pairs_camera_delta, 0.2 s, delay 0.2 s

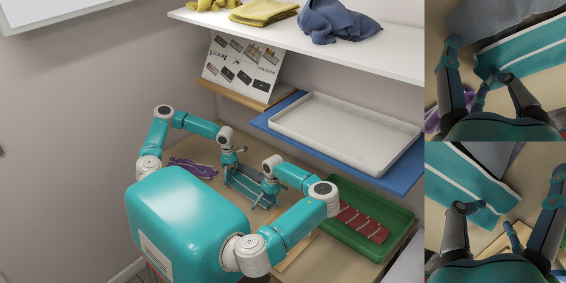R 252 256 1523, 4 76 65, 54 53 -65, 47, tips 0 -30 123, 96 0 108, 0 30 123, -95 0 110. L 94 149 1668, 17 82 55, 89 11 -44, 0, tips 0 1 124, 76 0 122, 0 -12 125, -75 0 122. Base. Camera 1153, -8 -80 -59

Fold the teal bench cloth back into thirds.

R: position x=+1 y=+8 z=+6 rotation rx=+0.0 ry=+0.0 rz=+0.0 grip=-1 thumb thumb_x=+0 thumb_y=+0 thumb_z=+0 index index_x=+0 index_y=+0 index_z=+0 middle middle_x=+0 middle_y=+0 middle_z=+0 ring ring_x=-2 ring_y=+0 ring_z=-2 | L: position x=+0 y=+0 z=+0 grip=-1 thumb thumb_x=+0 thumb_y=-20 thumb_z=-14 index index_x=-1 index_y=+0 index_z=+0 middle middle_x=+0 middle_y=+29 middle_z=-20 ring ring_x=-1 ring_y=+0 ring_z=+0 | base forward=+0 left=+0 turn_left=+0.0
